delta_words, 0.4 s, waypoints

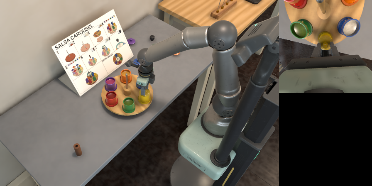R 30 1084 893, -1 100 -1, 36 1 93, 32. Base. Camera 1203, 0 78 63, 100 0 0

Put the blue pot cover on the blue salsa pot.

R left 2 up 26 away 18 cw 2 B500500500
